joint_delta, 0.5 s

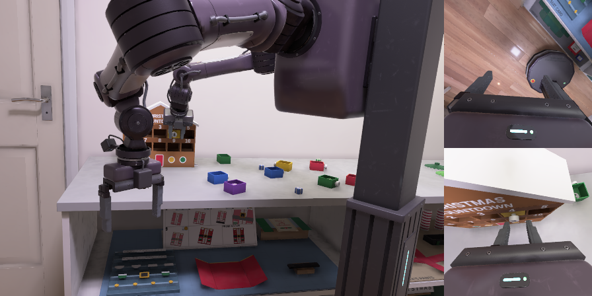R joints 84 -6 -107 30 -65 -23 -17, 727 -100 141, 48 -33 -82, -59 -81 -2, 35. L joints -52 73 29 124 -75 -22 110, 271 388 72, 0 0 -100, 0 -100 0, 110. Torso joints 767. Base. Camera -324 771 372, 66 -72 -20, -73 -68 6

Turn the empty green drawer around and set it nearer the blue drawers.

R485672596773438392854530 L500500500499500500499500 B500500500
